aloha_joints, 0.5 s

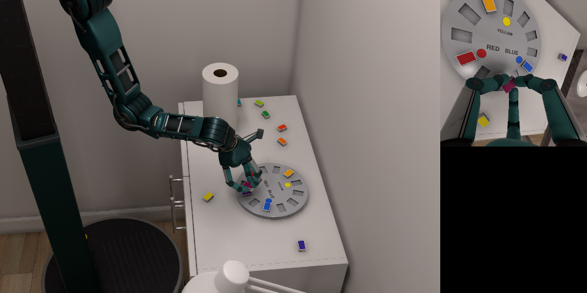R joints 52 12 95 37 -99 61, 405 -304 71, 31 -35 -89, -43 -88 20, 14, tips 0 -18 152, 9 5 148, -16 9 152. Torso joints 741. Base. Camera -79 -1288 1255, 27 67 -69, 93 -37 0
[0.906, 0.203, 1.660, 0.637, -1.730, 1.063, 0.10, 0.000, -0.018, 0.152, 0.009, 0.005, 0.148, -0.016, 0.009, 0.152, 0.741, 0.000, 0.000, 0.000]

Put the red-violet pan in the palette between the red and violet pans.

[0.824, 0.181, 1.633, 0.615, -1.809, 0.867, 0.00, 0.000, -0.012, 0.150, 0.009, 0.005, 0.148, -0.009, 0.005, 0.148, 0.741, 0.000, 0.000, 0.000]
